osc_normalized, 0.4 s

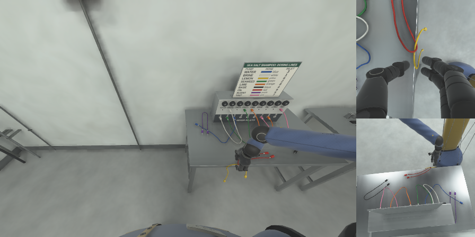R 537 -439 941, 20 -13 -97, -98 1 -20, 28, tips 0 -26 176, 15 24 178, -15 25 178. Base. Camera 139 -10 1749, 73 -1 -68, -1 -100 -1

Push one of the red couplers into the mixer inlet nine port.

[0.081, 0.045, -0.206, -0.076, -0.131, 0.011, 0.63, 0.000, 0.000, 0.000, 0.000, 0.000, 0.000, 0.000, 0.000, 0.000, 0.000, 0.000, 0.000]
